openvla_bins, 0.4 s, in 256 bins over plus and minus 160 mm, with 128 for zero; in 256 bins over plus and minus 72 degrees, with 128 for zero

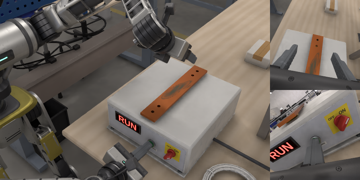R 34 161 831, 63 -39 68, 70 66 -27, 0. L 130 -105 851, 47 14 87, 77 41 -48, 80. Camera 725, 0 -76 -65

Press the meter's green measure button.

128 127 129 128 128 128 0 128 128 128 128 128 128 185
